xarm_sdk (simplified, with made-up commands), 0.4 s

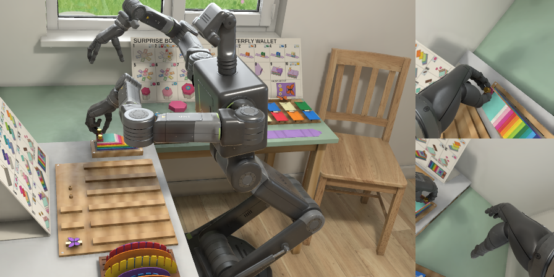R 368 -429 255, 0 0 -100, 100 0 0, 96, tips 15 -12 123, 21 106 124, 4 106 125, -13 107 122, -28 104 102. L 432 -211 73, 0 0 -100, -92 40 0, 13, tips 15 -32 124, 24 -60 126, 6 -60 126, -10 -41 66, -21 -39 60. Base. Camera 711 1493 1060, -33 -80 -50, -94 33 10
right.set_servo_cartesian([368.1, -428.9, 254.8, -179.8, -0.1, 90.0])
right.set_gripper_position(850)
right.move_thumb(15.0, -12.0, 123.1)
right.move_index(21.1, 105.6, 124.2)
right.move_middle(4.0, 106.3, 125.3)
right.move_ring(-12.5, 106.7, 121.6)
right.move_little(-28.1, 104.4, 102.2)
left.set_servo_cartesian([431.6, -211.4, 72.6, 179.8, 0.1, -113.3])
left.set_gripper_position(111)
left.move_thumb(14.9, -32.3, 124.3)
left.move_index(23.6, -59.7, 126.4)
left.move_middle(6.3, -60.1, 125.6)
left.move_ring(-9.8, -40.6, 66.1)
left.move_little(-21.5, -39.1, 59.6)
base.move(0.0, 0.0, 0.0)

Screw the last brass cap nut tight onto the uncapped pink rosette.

right.set_servo_cartesian([368.5, -429.4, 254.6, -179.9, -0.1, 89.9])
left.set_servo_cartesian([432.5, -210.0, 71.5, 179.8, -0.3, -159.3])
left.set_gripper_position(0)
left.move_thumb(16.1, -45.2, 121.3)
left.move_index(22.6, -55.3, 123.6)
left.move_middle(6.5, -52.8, 122.7)
left.move_ring(-9.8, -40.6, 63.1)
left.move_little(-20.5, -39.1, 56.6)
base.move(-0.1, 0.1, 0.0)
